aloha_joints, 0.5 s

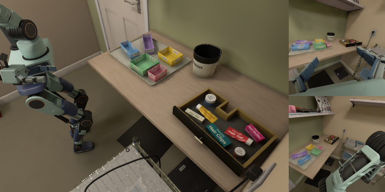R joints 123 29 2 138 72 84 -9, 135 -343 208, 95 -26 -16, -19 -92 35, 138. Torso joints 364. Base. Camera 328 -1097 712, 20 65 -73, 93 -36 -7
[2.144, 0.511, 0.035, 2.414, 1.265, 1.458, -0.149, 1.00, 0.364, 0.000, 0.000, 0.000]

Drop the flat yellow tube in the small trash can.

[2.144, 0.510, 0.035, 2.416, 1.265, 1.458, -0.150, 1.00, 0.364, 0.000, -0.038, 0.091]
